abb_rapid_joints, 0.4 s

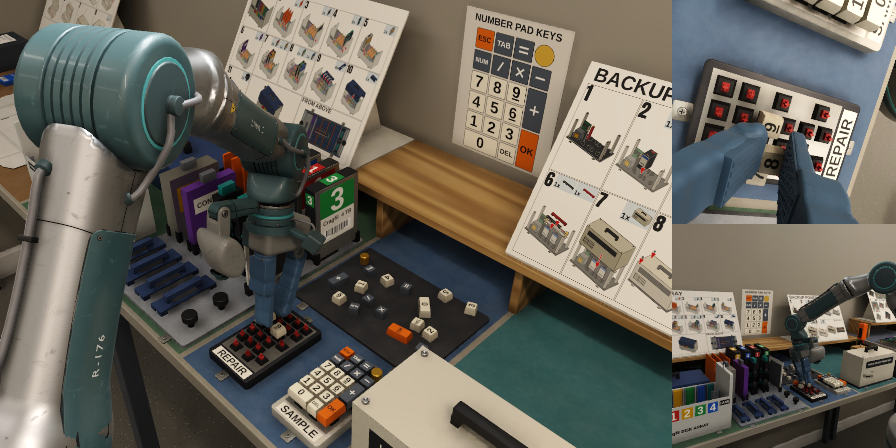R joints -34 30 99 -1 69 -62, 433 265 57, -25 -18 -95, -96 -8 27, 14. Torso joints 41. Base. Camera 72 -344 699, 52 64 -57, 78 -63 0
MoveAbsJ [-33.8,30.1,98.6,-1.0,69.0,-61.8], vmax, fine, tool0;
g_MoveTo 14.0;
Set_torso [41.0];
Set_base [0.0,0.0,0.0];

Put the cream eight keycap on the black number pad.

MoveAbsJ [-33.6,29.8,99.4,-1.0,67.5,-62.0], vmax, fine, tool0;
g_MoveTo 8.5;
Set_base [0.1,0.1,0.0];
